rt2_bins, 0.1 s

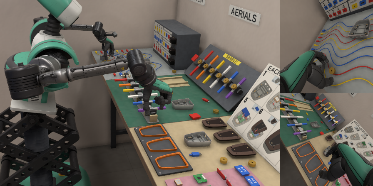R 397 -502 173, 0 0 -100, 91 42 0, 32, tips 15 14 125, 15 79 125, 7 44 74, -10 40 66, -21 39 59. L 426 464 46, 0 0 -100, -62 -78 0, 50, tips 15 -15 124, 24 -80 125, 6 -80 125, -10 -40 66, -22 -39 60. Base. Camera 64 -1384 670, 27 86 -42, 96 -28 4

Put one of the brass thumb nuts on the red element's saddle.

0 128 128 128 128 128 128 170 128 128 128 128 128 128 128 128 128 128 128 128 128 128 128 128 128 124 128 128 128 145 128 126 128 128 130 128 128 130 128 128 128 128 128 128 128 128 128 128
